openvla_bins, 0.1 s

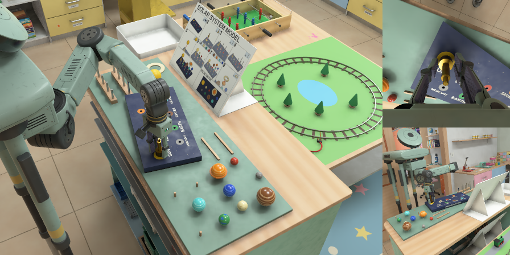R -106 74 1327, 0 72 69, -73 -47 49, 36. Base. Camera 1029, 0 -73 -69

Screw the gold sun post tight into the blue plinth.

128 128 128 128 98 99 77 128 128 128
